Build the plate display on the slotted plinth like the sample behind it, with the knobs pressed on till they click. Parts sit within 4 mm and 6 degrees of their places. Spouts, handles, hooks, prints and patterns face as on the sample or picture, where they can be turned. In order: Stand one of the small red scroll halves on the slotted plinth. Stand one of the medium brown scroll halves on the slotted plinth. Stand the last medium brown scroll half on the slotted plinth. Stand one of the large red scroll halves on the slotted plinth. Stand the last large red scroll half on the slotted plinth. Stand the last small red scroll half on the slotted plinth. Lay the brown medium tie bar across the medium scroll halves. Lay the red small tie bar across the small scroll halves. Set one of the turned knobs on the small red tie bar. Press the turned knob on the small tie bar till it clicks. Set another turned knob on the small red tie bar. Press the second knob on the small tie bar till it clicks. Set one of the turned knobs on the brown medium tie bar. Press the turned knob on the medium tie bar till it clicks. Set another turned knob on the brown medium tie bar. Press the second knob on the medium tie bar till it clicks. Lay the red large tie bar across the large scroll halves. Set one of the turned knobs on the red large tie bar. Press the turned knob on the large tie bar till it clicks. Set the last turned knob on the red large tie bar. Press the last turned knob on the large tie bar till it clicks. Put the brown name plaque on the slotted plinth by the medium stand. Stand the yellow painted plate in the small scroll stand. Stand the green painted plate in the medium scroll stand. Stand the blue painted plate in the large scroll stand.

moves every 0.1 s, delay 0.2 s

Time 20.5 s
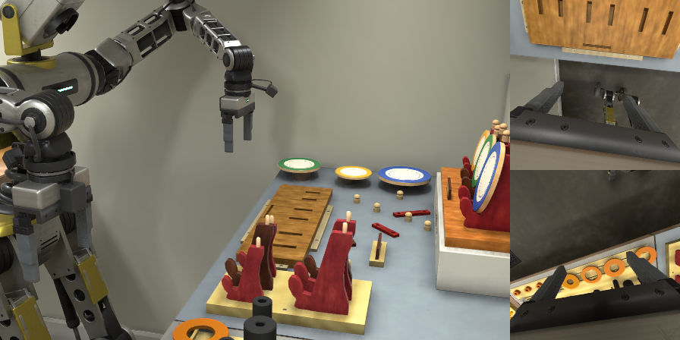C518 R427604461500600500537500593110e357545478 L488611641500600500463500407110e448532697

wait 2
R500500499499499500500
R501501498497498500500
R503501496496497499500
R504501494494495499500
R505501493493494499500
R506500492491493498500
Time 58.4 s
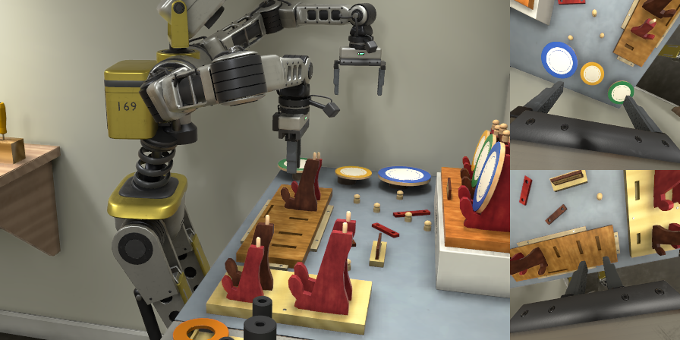C518 R518608581500600500475501403029e488547515 L571589698500600500400500505110e509538735

R483500450
R483501449
R484502450
R485503453
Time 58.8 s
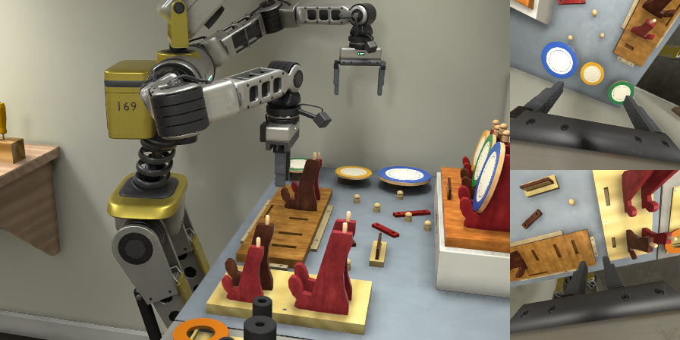C518 R511608559500600501475501403029e464559504 L571589698500600500400500505110e509538735

R486505457
R490506468e473519504
R494507480
R498506490
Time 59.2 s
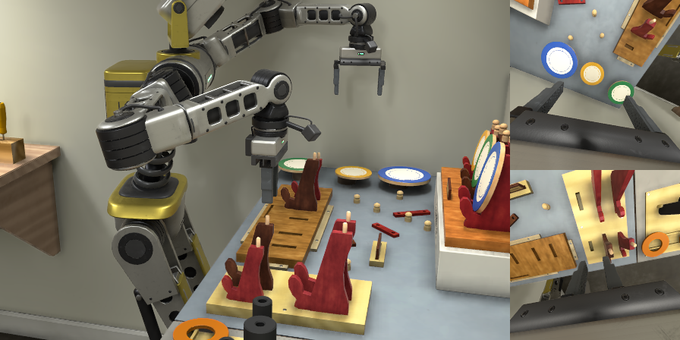C518 R504610539500600501475501403029e444570504 L571589698500600500400500505110e509538735

R499505495
R500503498
hold
R500500500
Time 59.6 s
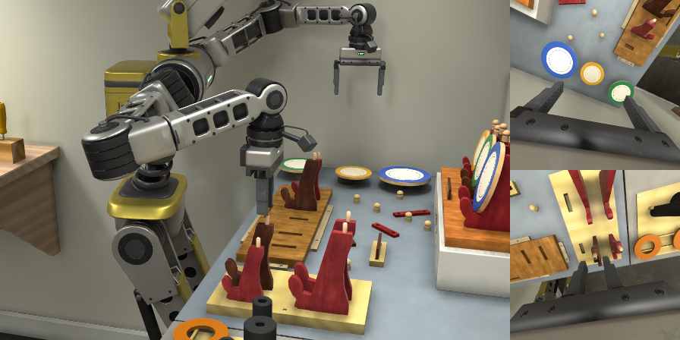C518 R503612534500600500475500403029e439574505 L571589698500600500400500505110e509539735

hold
hold
R500509500
R500519500
R499524500
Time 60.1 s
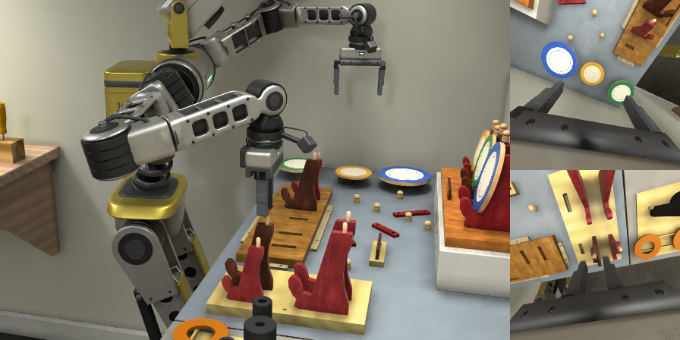C518 R503613533500600500475500403029e439574505 L571589698500600500400500505110e509538735

R499524500
R500522500
R500519500
R500511500
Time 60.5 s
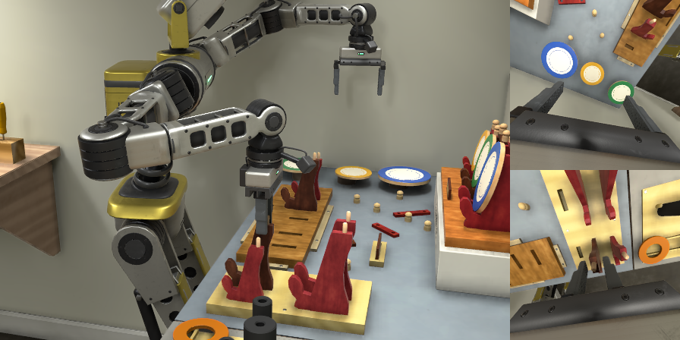C518 R502623533500600500475500403029e437574505 L571589698500600500400500505110e509538735

hold
hold
R500500500500500500471
hold
hold
